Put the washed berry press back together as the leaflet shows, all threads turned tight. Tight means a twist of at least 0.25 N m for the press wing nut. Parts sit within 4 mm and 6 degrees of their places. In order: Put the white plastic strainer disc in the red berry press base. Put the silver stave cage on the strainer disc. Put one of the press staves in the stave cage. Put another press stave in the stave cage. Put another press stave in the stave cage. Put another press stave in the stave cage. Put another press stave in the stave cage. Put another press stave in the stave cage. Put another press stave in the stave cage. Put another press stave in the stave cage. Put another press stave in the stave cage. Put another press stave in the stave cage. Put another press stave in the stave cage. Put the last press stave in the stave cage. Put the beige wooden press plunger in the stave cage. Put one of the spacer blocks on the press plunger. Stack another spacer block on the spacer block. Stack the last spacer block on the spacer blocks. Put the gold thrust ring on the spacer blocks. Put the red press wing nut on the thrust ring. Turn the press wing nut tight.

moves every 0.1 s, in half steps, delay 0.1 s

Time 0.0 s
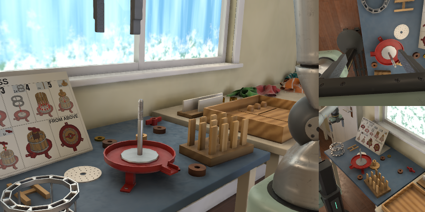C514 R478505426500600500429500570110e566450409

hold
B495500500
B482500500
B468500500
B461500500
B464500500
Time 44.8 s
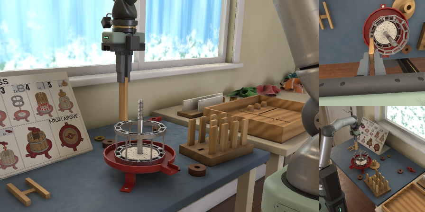C514 R477538466499600501570500571009e561457437

R500540500501498502500e496504511
R498548501
R500550500
R499566498
R498582501
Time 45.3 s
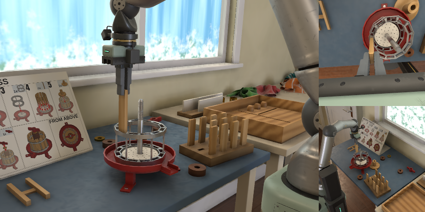C514 R477547466499600501570500572009e559458439

R498580501
R500566500
R500550500
R500536500
R500518500
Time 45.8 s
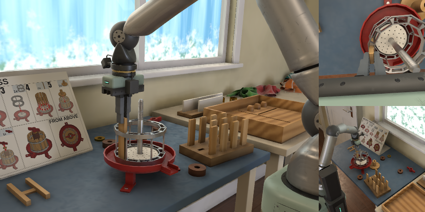C514 R477567466499600501570500572009e552462442

hold
hold
R500502500500500500517
hold
R500500500
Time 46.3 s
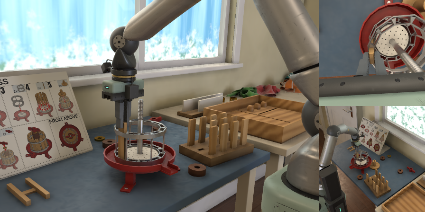C514 R477569466499600501570500572025e551463443

hold
R500490500
R500476500
R497472505500504500500
R486478514500510500500
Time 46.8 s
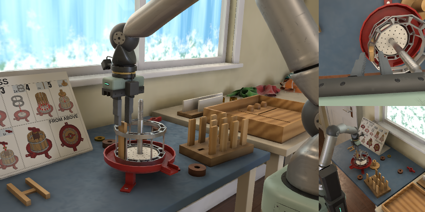C514 R477566466499600501570500571026e552462442

R478482533500522500500
R472478557500538500500e481520524
R484476578499552498503e483520530
R509482590499560498500e493514526
R539490592500562500500
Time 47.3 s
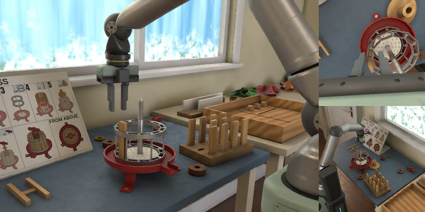C514 R472560481500600501590500544029e549465446

R566498591501560502500
R581502586501558502500
R589506580500556500500
R592512575500556500500
R598520567500558500500
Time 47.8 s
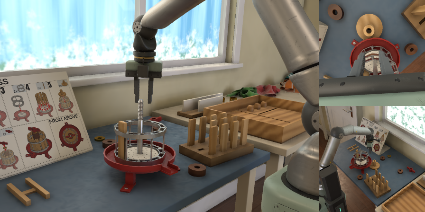C514 R492560505500600501599500488029e554464451

R602526559500560500500e531492516
R605532549500558500500
R603536537500556500500
R598540526500552500500
R581536517500542500500
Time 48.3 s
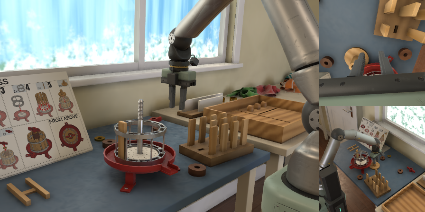C514 R520569519500600501578500437029e562462454

R557526510500530500500
R532514505500518500500
R514506501
hold
hold
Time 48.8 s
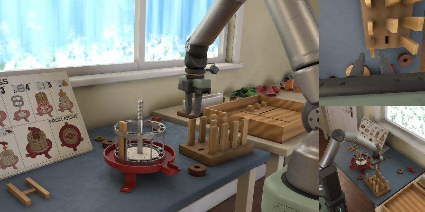C514 R532574521500600500563501423029e564462456

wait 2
R499518498
R500536497499500498500
R500538497
R502530499500500500471
R500516500
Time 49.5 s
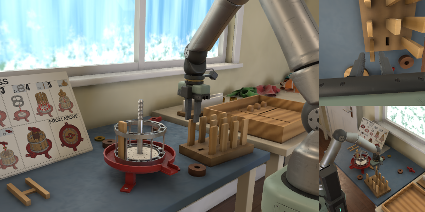C514 R532580521500600500564499423029e562464458

R500506500
hold
R500500500
R500484500
R500464500
R499456498500498500500
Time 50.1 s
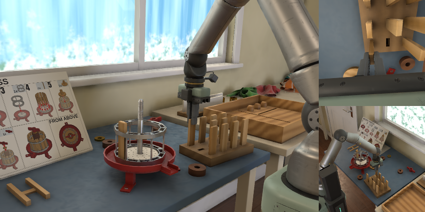C514 R532580521500600500564500423009e562464458

R497456500500494500500e520486486
R492444496500484500500
R481426492500472500500
R454418478499464498500
R431420469499460498500
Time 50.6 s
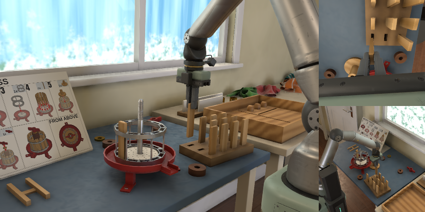C514 R529565520500600500573500431009e567459452

R414430462500458500500
R408440457500460500500
R404444455498462501500
R405448453498460501500
R407454447500460500500
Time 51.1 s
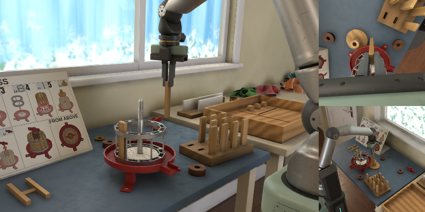C514 R506546509500600500593500464009e564458446

R408460438500458500500e476508496
R414472426500458500500e478508495
R420484418498458501500
R429496410498458501500
R445506413500462500500
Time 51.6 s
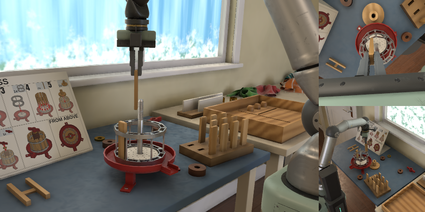C514 R482536490500600500600500504009e557460443

R461510431500472500500
R478508454498482501500
R489506478498492501500
hold
hold
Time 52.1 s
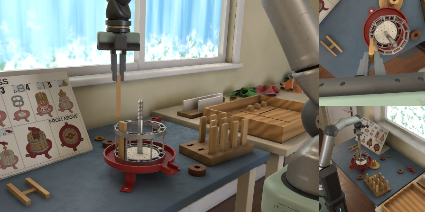C514 R473538473500600500596500527009e554460439

hold
hold
R501520502
R501540502503500500500
R500546500
R499548498
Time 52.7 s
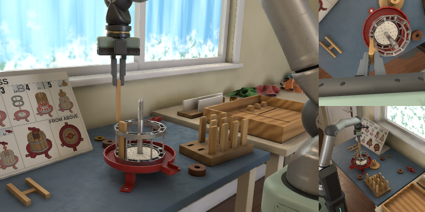C514 R473542474500600500596500527009e553461440

R500566500
R500582500
R500580500e480516519
R501570502
R501552502
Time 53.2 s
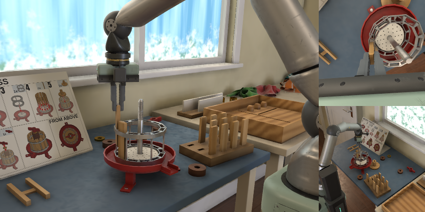C514 R473561473500600501596500527009e549464442

R500536500
R500518500
hold
R500500500
hold
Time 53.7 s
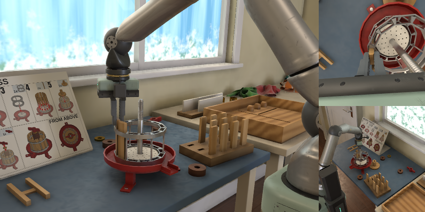C514 R473570474500600501596500527009e546466444

R500500500500500500517
hold
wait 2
R500498500
R500484500
R498470501500502500500
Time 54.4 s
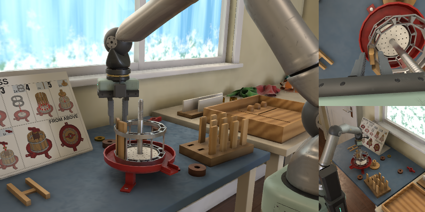C514 R473570474500600501596500527026e546466444

R496468511500506500500
R496470527500512500500
R499462552500522500500
R510452575500534500503
R539460582500544500500
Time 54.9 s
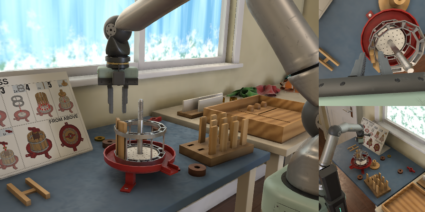C514 R472561480500600501599500517026e547466444

R570476580500548500500
R594494565500544500500e548480508
R606508550500538500500e554476503
R614516538500536500500
R613522531500536500500
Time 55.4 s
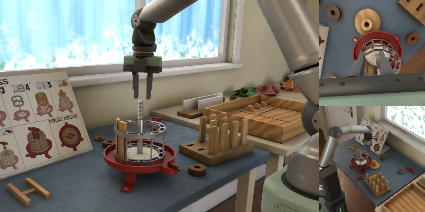C514 R492556500500600500597500476029e557462447

R614528523500538500500
R615530514500538500500
R615534504500536500500
R612540499499536498500
R606542488499536498500
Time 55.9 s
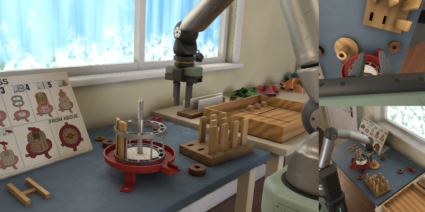C514 R524564505499600500582501443029e569456444

R597540483502534499500
R573532482502524499500
R547522488500516500500
R523510494
R506502498
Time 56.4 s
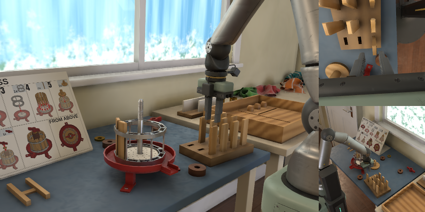C514 R547573502500600500564501423029e576454441

R500500500499500498500
hold
hold
hold
R499520498
